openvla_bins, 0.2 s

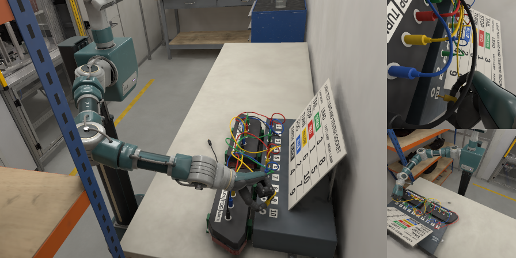R 213 215 841, 63 77 -11, 70 -50 51, 1, tips 17 35 106, 20 57 108, 7 45 62, -10 43 55, -22 42 50. Base. Camera 788, -10 -83 -55

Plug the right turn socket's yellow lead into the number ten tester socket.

128 128 128 128 128 128 0 128 128 128 128 128 128 128 128 128 128 128 128 128 128 128 128 128 128
